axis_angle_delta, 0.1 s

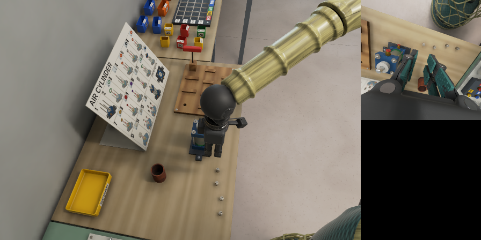R 563 -105 163, 1 0 -100, -33 94 0, 26. Base. Camera 403 276 921, 33 -46 -83, -86 -51 -7

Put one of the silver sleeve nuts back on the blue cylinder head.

position: -0.6 0.4 -4.8; rotation: 0.29 0.95 0.14 0.5
base: 0.0 0.0 0.0
